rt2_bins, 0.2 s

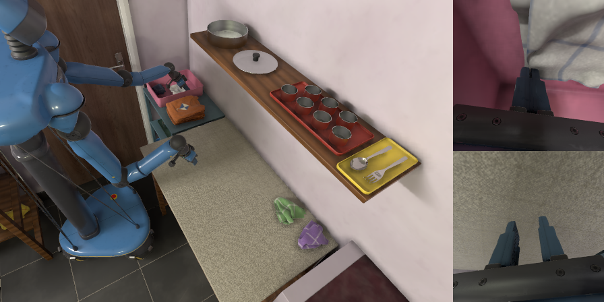R 518 -263 61, 35 13 -93, -42 91 -4, 30. L 801 349 34, 52 -9 -85, 17 98 0, 1. Base. Camera 136 -1064 1147, 40 53 -75, 84 -53 7

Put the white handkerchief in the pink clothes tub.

0 128 128 128 128 128 128 173 132 129 127 128 127 138 255 128 128 128
